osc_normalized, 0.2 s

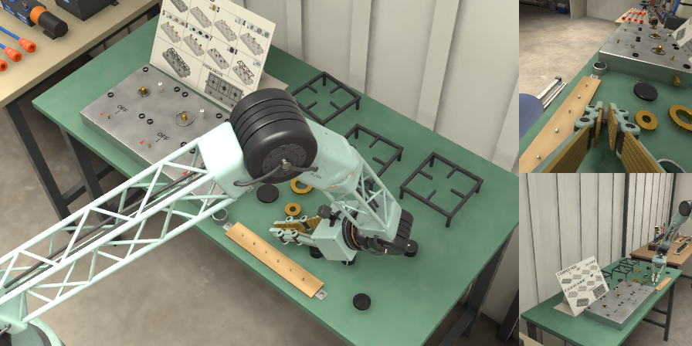R 707 -142 27, -16 81 -57, 98 20 0, 10. Camera 22 -810 1435, 43 46 -78, 67 -74 -6

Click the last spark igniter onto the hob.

[0.012, 0.026, 0.108, -0.009, -0.005, 0.000, 1.00]
